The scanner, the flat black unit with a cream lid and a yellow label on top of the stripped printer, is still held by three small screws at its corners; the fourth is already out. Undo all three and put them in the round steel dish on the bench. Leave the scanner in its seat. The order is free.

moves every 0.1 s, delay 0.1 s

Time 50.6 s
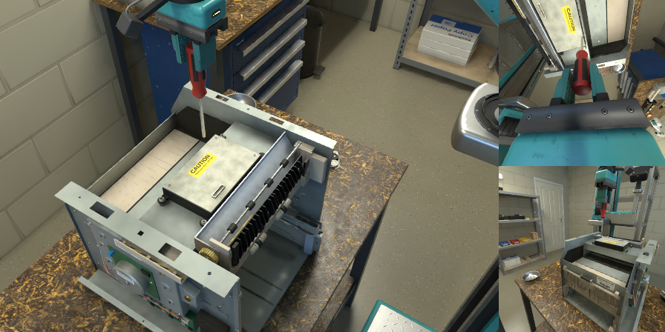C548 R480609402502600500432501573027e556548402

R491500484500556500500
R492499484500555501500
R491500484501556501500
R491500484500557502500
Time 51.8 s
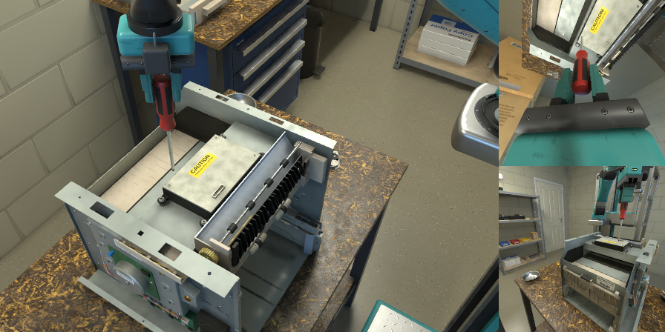C548 R470610382495600499600505492027e549556393

R494501484496557501500
R494501485496555501500
R495501486496552501500
R497500490497533501500
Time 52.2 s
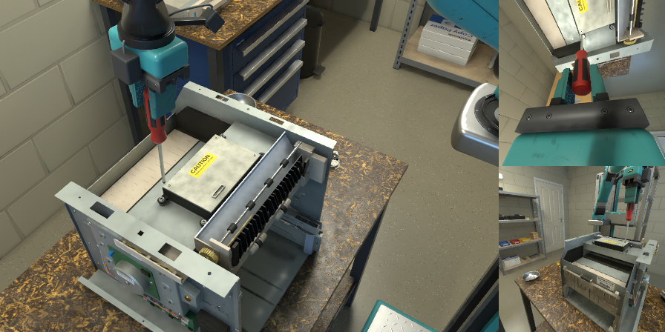C548 R467610375493600499564504423027e548559390

hold
hold
R500499500500500500500
hold
hold
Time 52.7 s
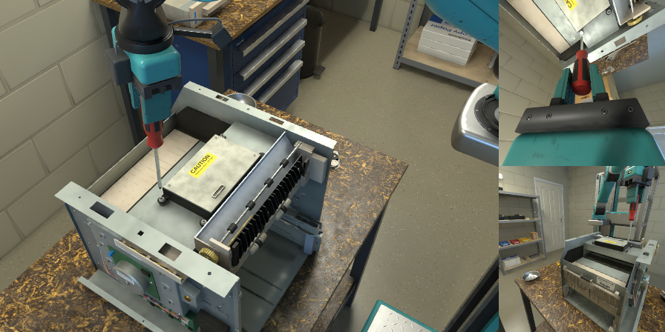C548 R467610374492600498555503416027e548559390

hold
R499507501
R499514501
R499515501
R499510500
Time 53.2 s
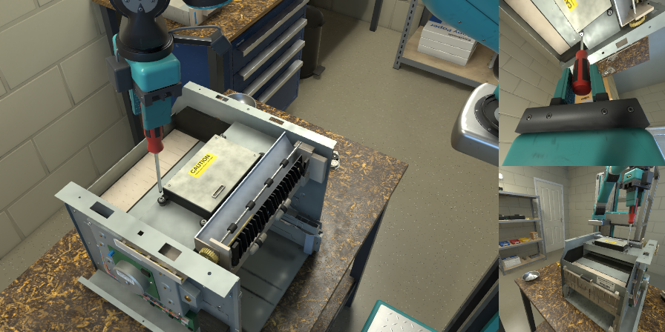C548 R467614375492600498555503416027e547560390

R499508500
R500507500
R500505499500501500500
R500504499
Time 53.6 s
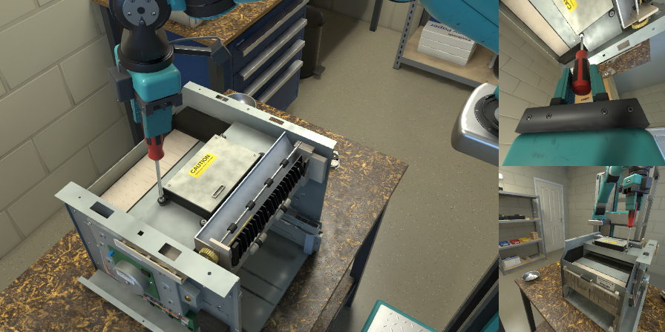C548 R466617375492600498554503416027e547561390

R500503499
R500502500
hold
hold
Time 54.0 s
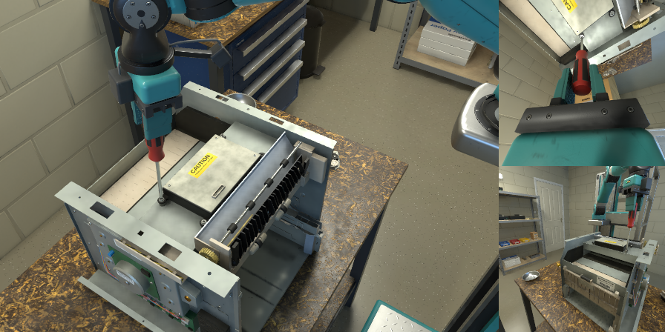C548 R466618374492600499554503416027e547561389

R499505500
R499507500
R499510499
R499512499500498500500
R499512499501488500500
R499512500501478500500
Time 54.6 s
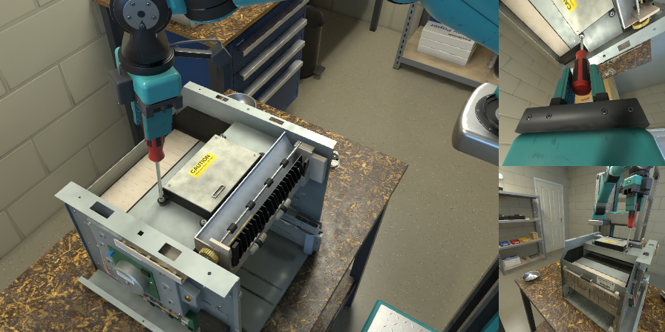C548 R466618374492600499559504419027e547561389

R499512500502470500500
R499512500502465500500
R499512499503459500500
R499512499504453500500
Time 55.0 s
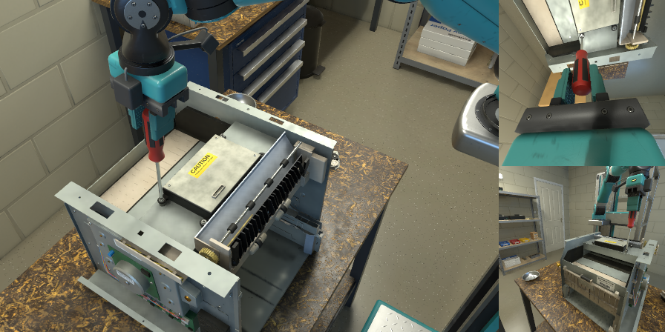C548 R466618374492600498589507454027e547561389

R500512499505447500500
R500512500504444500500
R500511501504444500500
R500508500504443500500
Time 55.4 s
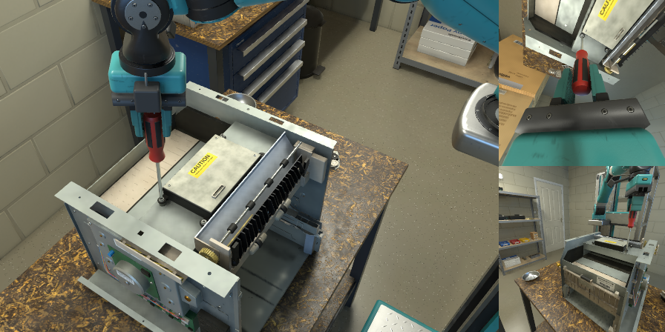C548 R467618374492600498595508530027e547560389

R500506500505444501500
R501503501504444501500
R500503501504444501500
R500503501504444501500
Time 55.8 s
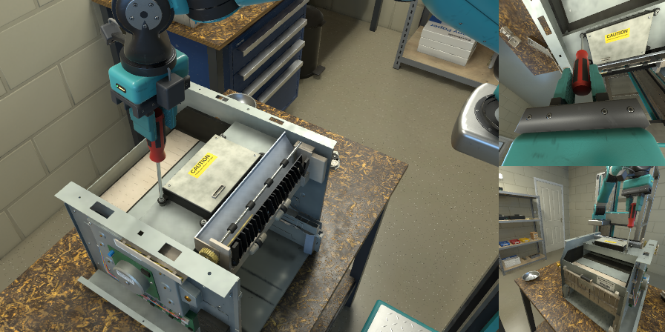C548 R467618374493600498545505589027e547560389

R500503501504447501500
R500503501503452501500
R499503501502469501500
hold
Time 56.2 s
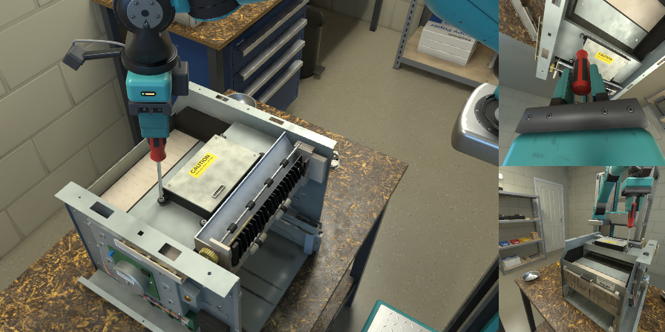C548 R468618374493600499484500599027e548560389

hold
hold
R499503500501478501500
R499503501503456501500
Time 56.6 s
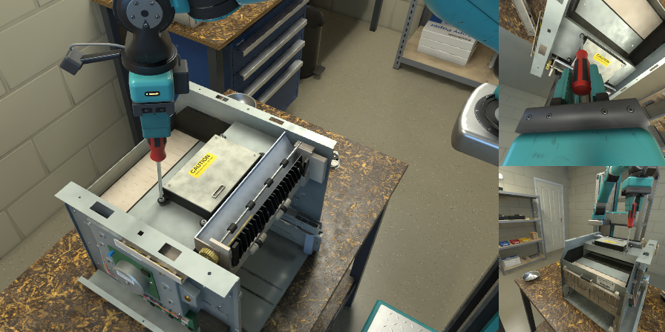C548 R468618375493600499472499596027e548560389

R499502501504446501500
R499502501504445501500
R499502500504444501500
R498502500503445501500
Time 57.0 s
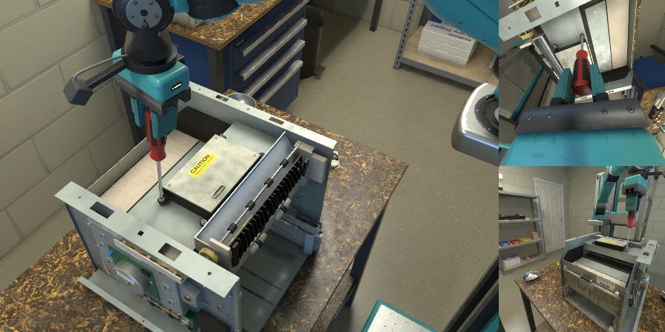C548 R467618375493600499413494549027e548560389

R498502500503444501500
R498502500503445501500
R499502499503445501500
R499502499503445501500
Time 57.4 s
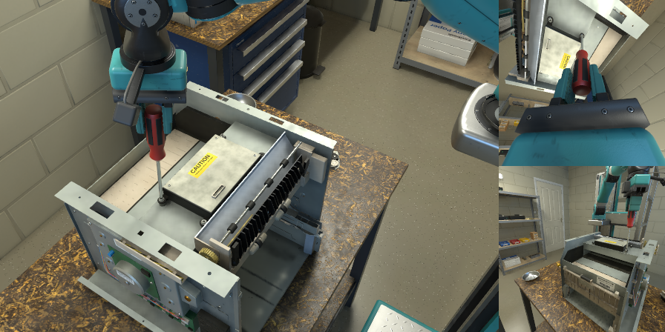C548 R467618375493600499404493473027e547560389

R499502499503445501500
R499502499504443501500
R499502499504444501500
R499502499503449500500
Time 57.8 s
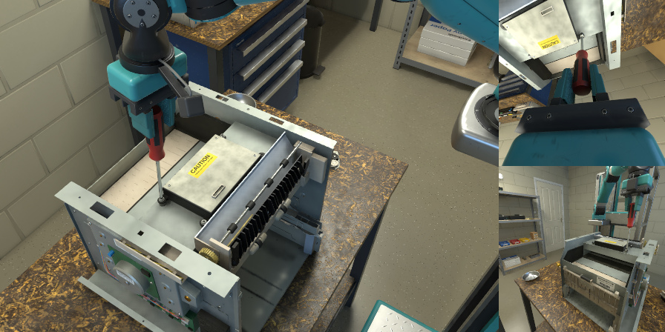C548 R467618375492600500451496413027e547560389

R499503499502466500500
R500503499500487500500
hold
hold
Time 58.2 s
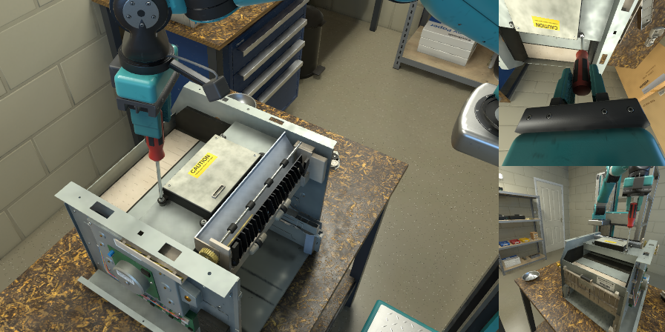C548 R466618375492600499479497402027e547560389

R500499500
R500496500499503499500
R500495501497523499500
R501497501496545499500
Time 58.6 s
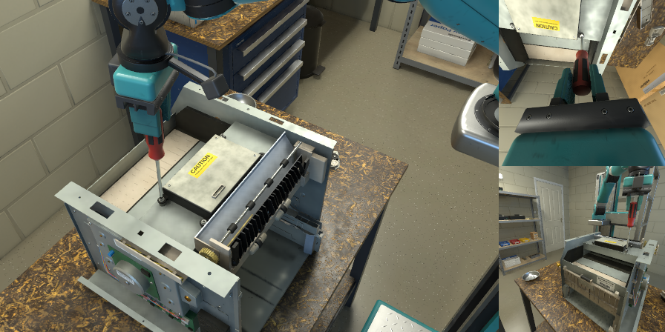C548 R466617375493600498467496406027e547561390

R501499501496556500500
R502500500496558499500
R502500500496558499500
R502501501495559499500
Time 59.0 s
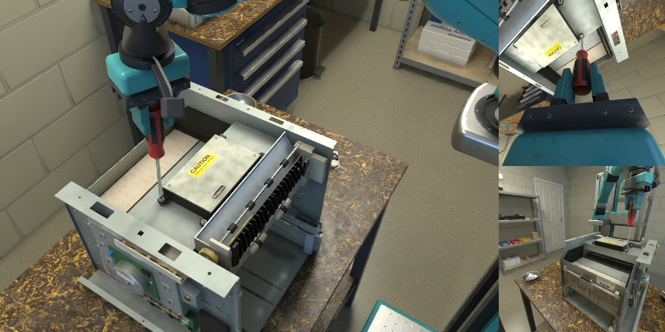C548 R467617375492600499409493459027e547560390

R502500499495560499500
R502500500495559499500
R502500499496558499500
R502499499496559499500
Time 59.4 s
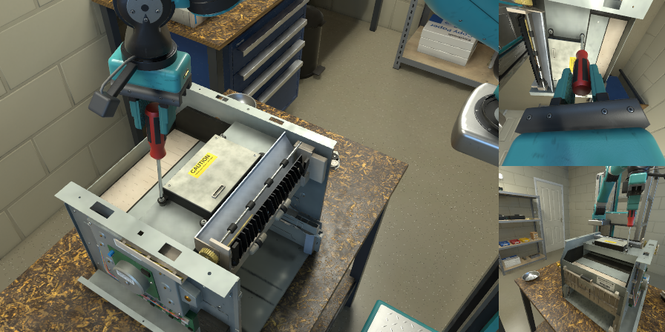C548 R468617375492600498410494542027e548559390

R501499498496558499500
R500499498495558499500
R500500498495559500500
R500500499495559499500
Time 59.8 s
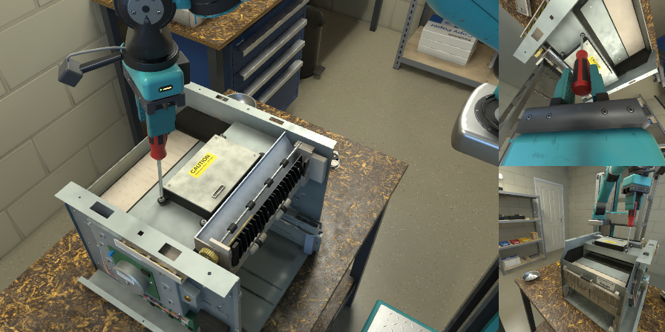C548 R468617374492600498471499596027e548559390

R500500498495559499500
R499500499496558499500
R499499498496558499500
R498499499495559499500
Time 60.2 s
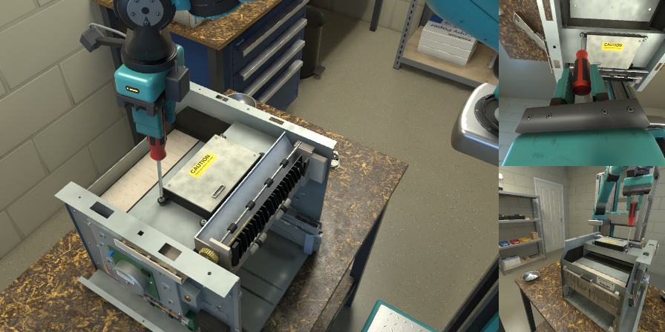C548 R468616374492600499552505585027e548559389

R498500500495559500500
R498500500496558499500
R499500499496558499500
R498500500495558499500
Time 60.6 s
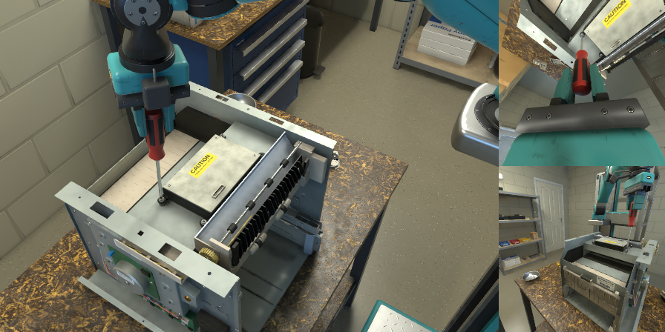C548 R467617374493600499598507518027e547560389

R499499501495559500500
R498499502496559500500
R499500501496559499500
R499500501496555499500
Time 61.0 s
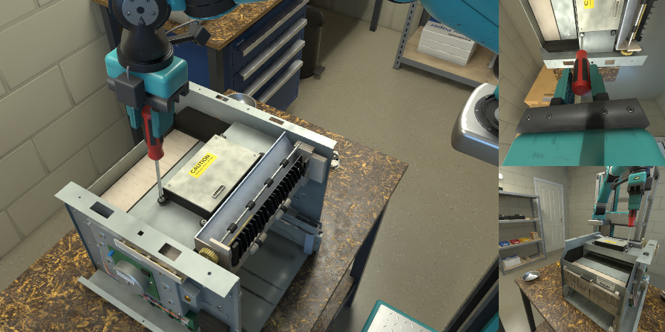C548 R466616374492600499578505438027e547561389

R500500501497535500500
R500499501499514500500
R500501500
R500503500
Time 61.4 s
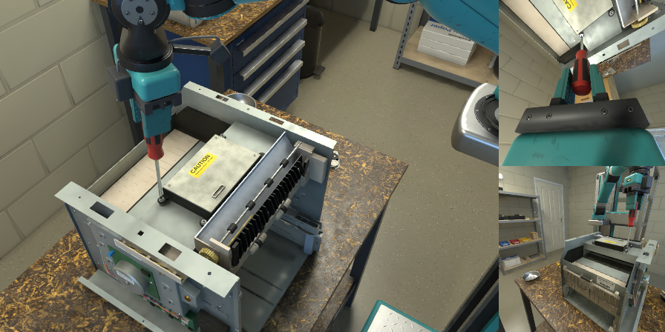C548 R466617374492600499554503416027e547561389

R500504500
R500503500
R500502500
hold
hold
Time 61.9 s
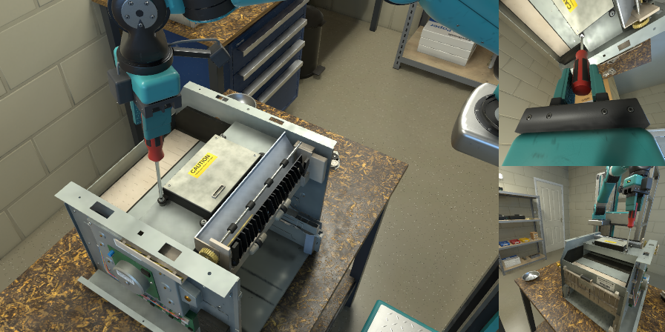C548 R466618374492600499554503416027e547561389

R500502499501477500500
R500502498503453501500
R501502498504442501500
R501502498504440501500
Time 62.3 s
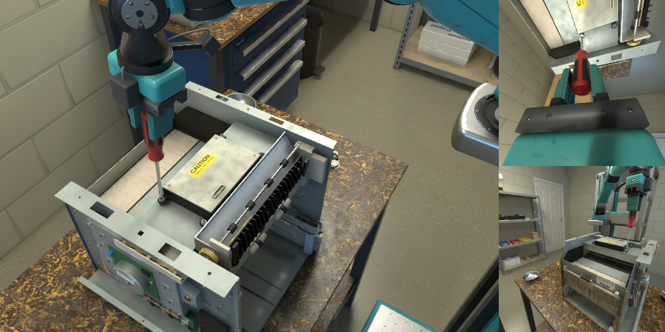C548 R466618374492600499589507454027e547561389

R501503499504440500500
R501503499504440500500
R502503499504441501500
R502503500504439501500
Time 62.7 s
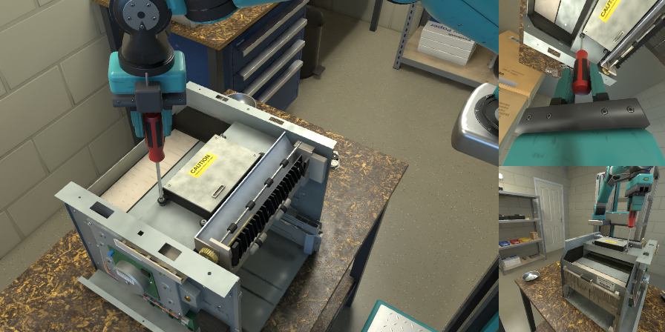C548 R467618374492600499593508535027e547560389

R501503500504439501500
R501502500504440500500
R501502500504439500500
R501503501504440501500
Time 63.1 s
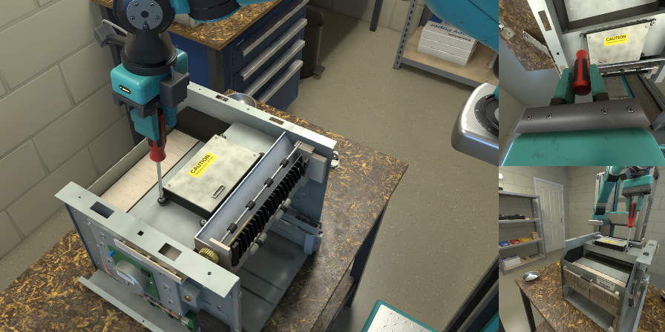C548 R468618374492600499534504594027e548559389

R501503501504440501500
R500502501504440500500
R499502501504440500500
R500502501504440500500
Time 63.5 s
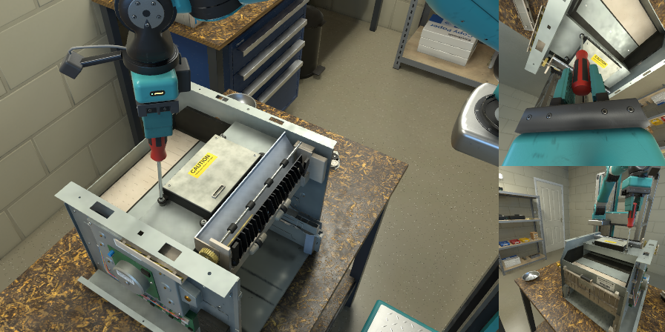C548 R468618375492600499453497588027e548559389

R500502501504440501500
R499502501504440501500
R498502501504441500500
R498502500504439500500
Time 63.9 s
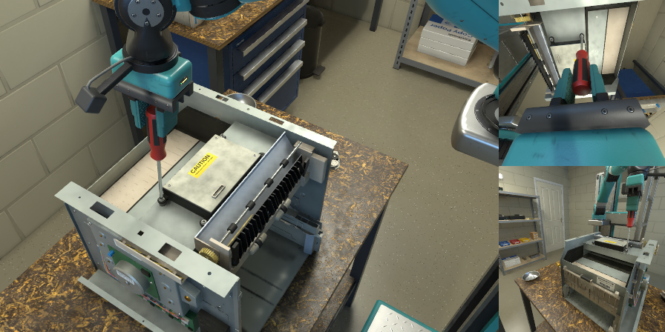C548 R467618375492600499403493523027e548559390

R499502500504440501500
R499502500504440501500
R498502499504439501500
R498502499505440500500
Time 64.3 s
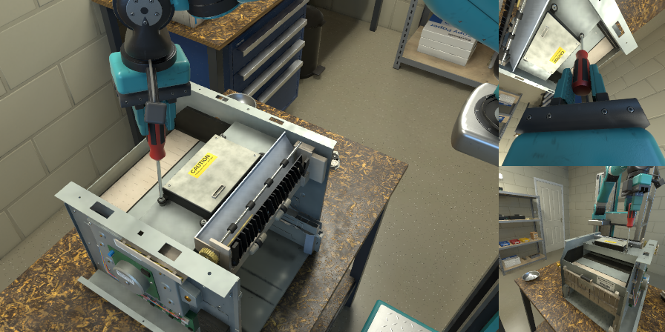C548 R467617375492600499419493442027e547560390

R498502498504441501500
R499502498504445501500
R499502499502463500500
R499502499501484500500
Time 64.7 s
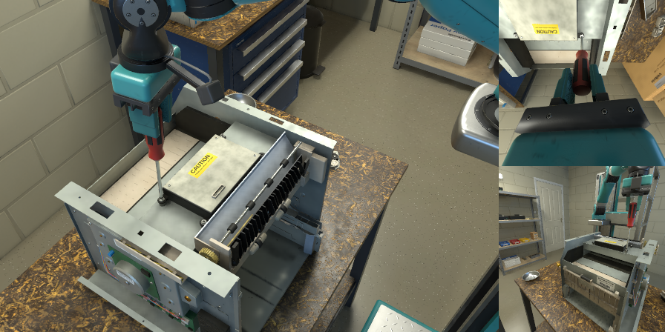C548 R466617375492600499477497403027e547561389

hold
hold
R500499500
R501496500499503500500
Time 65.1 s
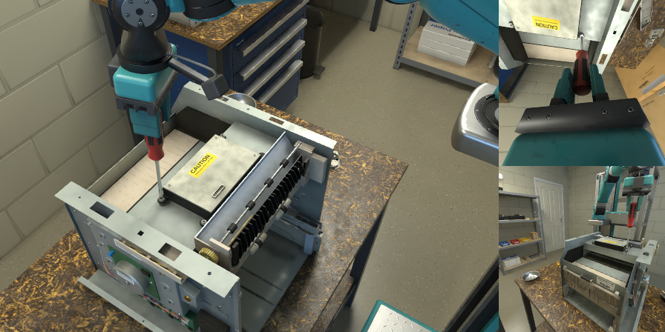C548 R466617375492600499479497402027e547561389

R501495500498523500500
R501497501496545500500
R501500501495557499500
R502500501495559499500
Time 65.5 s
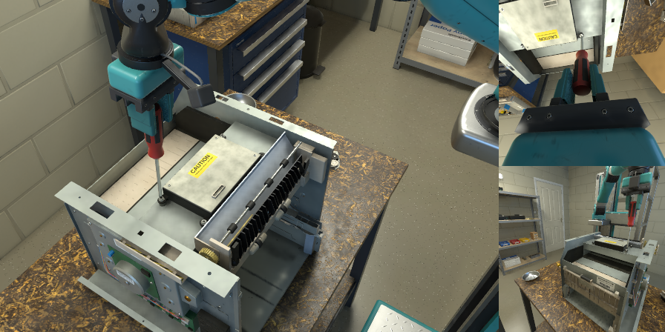C548 R466616375492600498434493425027e547560390

R502500500496559499500
R502500500496558499500
R502500500495559499500
R502500500495560499500
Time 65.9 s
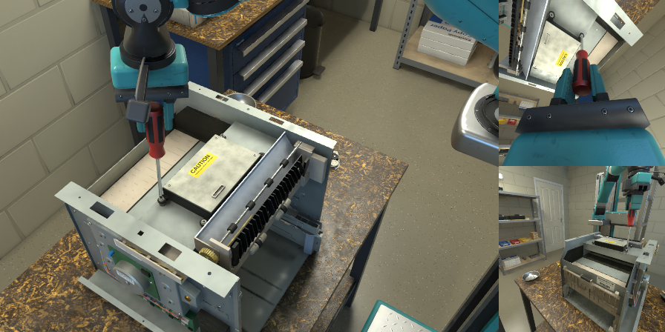C548 R467617375492600499400492500027e548559390

R502500499495560499500
R501500498495560499500
R501499498495558499500
R501499498496558499500
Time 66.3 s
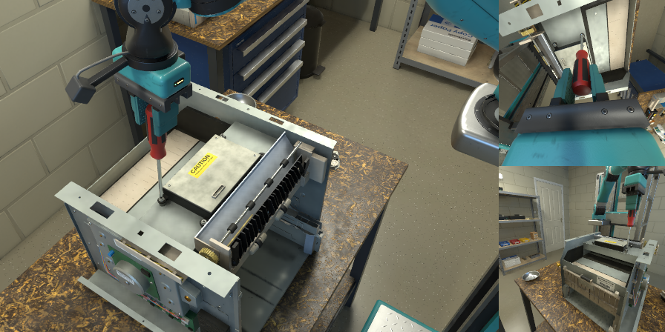C548 R468617375492600498434496575027e548559390

R501499498496559499500
R500500498495558499500
R499500499495559499500
R499500499495560499500
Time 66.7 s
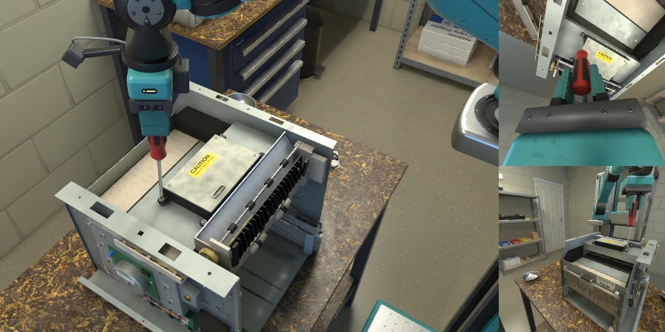C548 R468617374493600498513503599027e548559389

R499499498496559500500
R499499499496560500500
R498499499495558499500
R498500500495559499500
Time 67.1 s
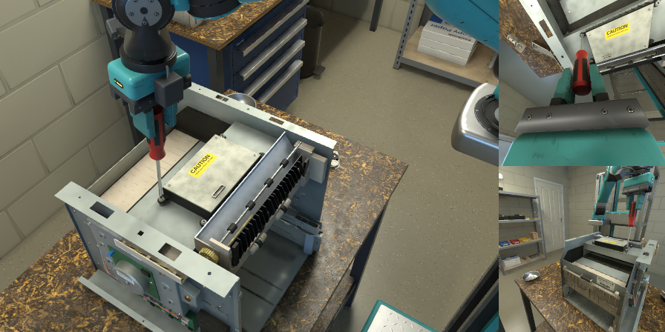C548 R467616373492600499582507556027e548560389

R498500500495559499500
R498500500495558500500
R498500501495559500500
R499500501496559499500
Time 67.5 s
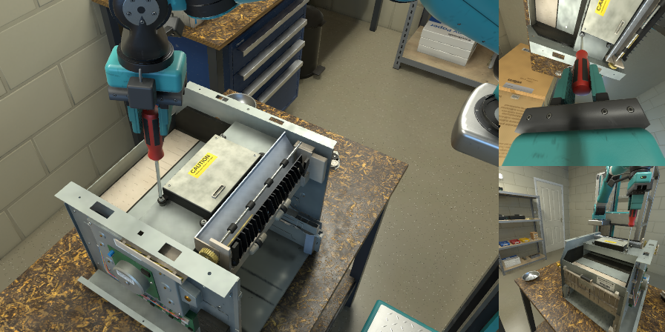C548 R466617374492600498597507475027e547560389

R499499502496558499500
R499499502496555499500
R500499501497535500500
R500500500499515500500
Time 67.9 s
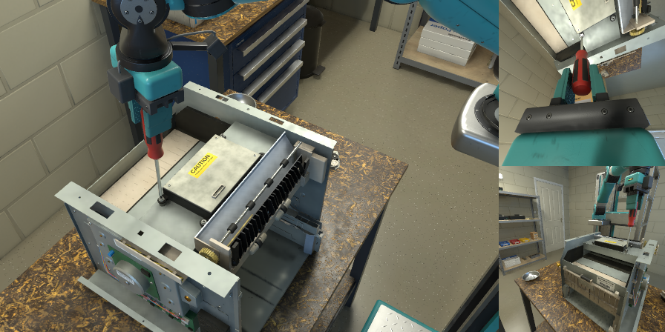C548 R466616374492600499557503418027e547561389

R500501500
R500503500
R500504500
R500504500
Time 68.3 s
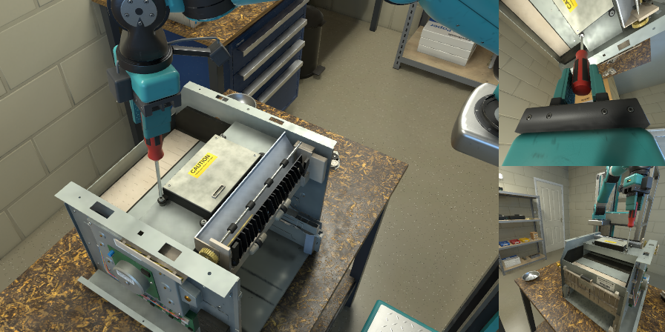C548 R466617374492600499555503416027e547561389

hold
hold
R500502499501477500500
R500502498503453500500
R501502498504441501500
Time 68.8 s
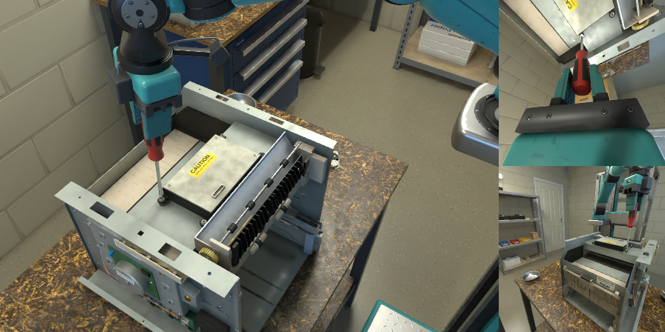C548 R466617374492600499571505430027e547561389

R501502498504441501500
R501503499504441501500
R501503499504441500500
R502503500504441501500
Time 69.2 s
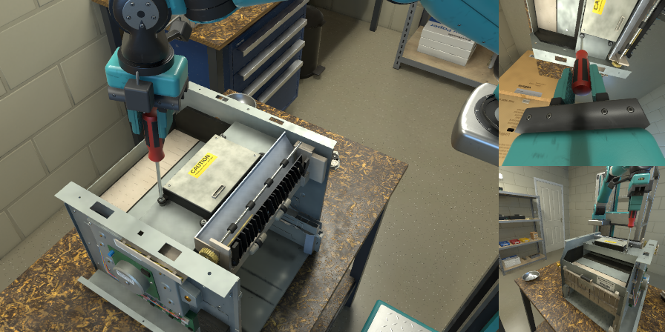C548 R467617374492600499599508506027e547560389

R502503500504441501500
R501503500504441501500
R500502500504441500500
R501502500504440500500
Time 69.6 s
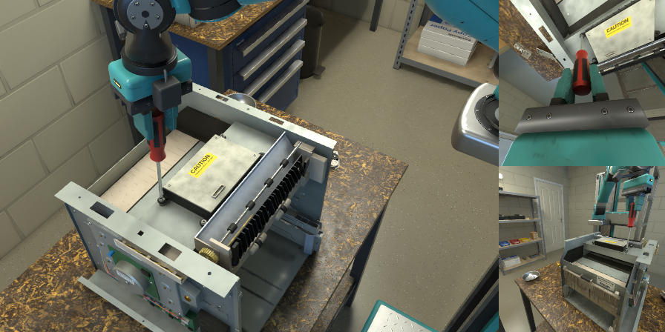C548 R468617374492600499562506579027e548560389

R501503501504440501500
R501503501504441501500
R500502501504441500500
R500502501504439500500
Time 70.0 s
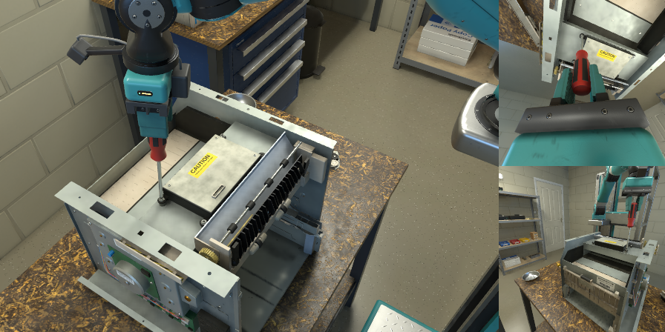C548 R468617374492600499482500598027e548559389

R500502501504441500500
R499502501504440501500
R499502501504440501500
R499502501504439500500
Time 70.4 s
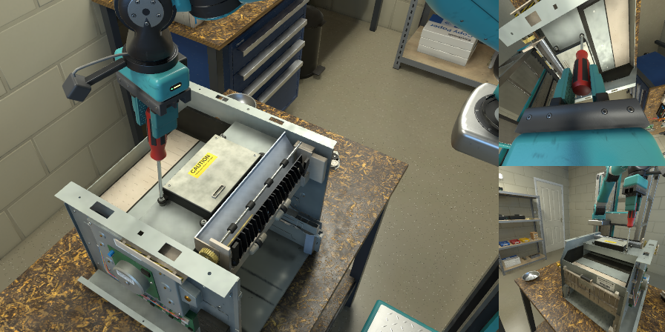C548 R468617375492600499415494552027e548559390

R498502500504440500500
R498502500505440500500
R498502500504440501500
R499502499504440501500
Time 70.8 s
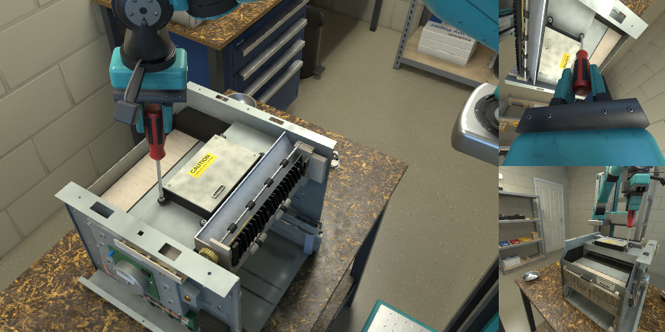C548 R467617375492600499405492470027e547560390

R498502499504441501500
R498502498505440501500
R498502499504444500500
R499502499502464500500
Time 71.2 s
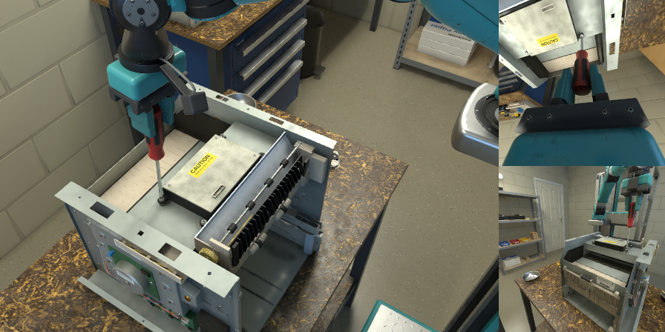C548 R466617375492600499459496409027e547561389

R500502500500486500500
hold
hold
R500499499500500500500
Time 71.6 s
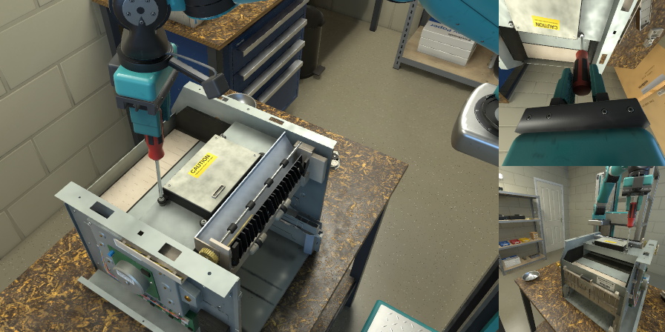C548 R466617375492600498480497402027e547561390

R500496499500504500500
R501495500498523500500
R502497501496544500500
R502500502495557499500
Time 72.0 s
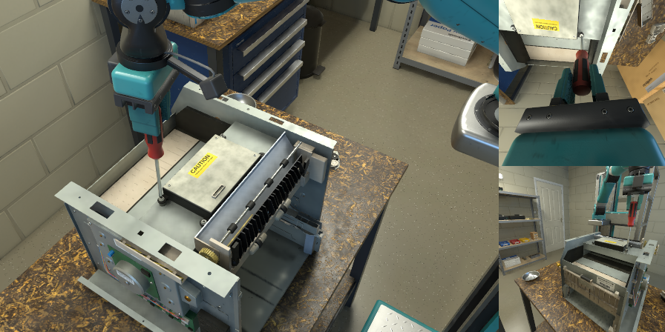C548 R466616375492600499459495409027e547560390

R501500501495558499500
R502501501496559499500
R502500500496558499500
R502500499495559499500
